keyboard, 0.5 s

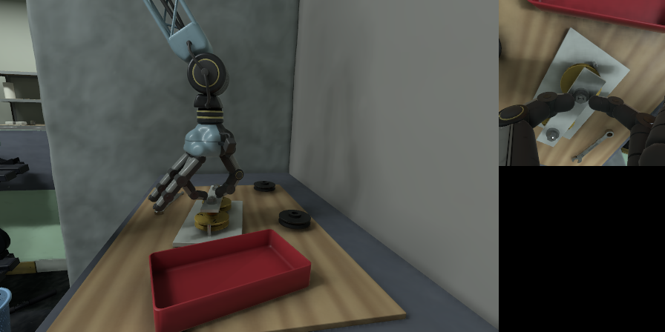R -87 197 548, 1 100 0, -86 1 -51, 19, tips 0 -23 157, 30 125 157, 0 20 160, -30 125 157. Camera 299, 1 21 98, 100 -2 0

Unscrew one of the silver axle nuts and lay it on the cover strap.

> x12 thumb 0 6 0 middle 0 -7 0
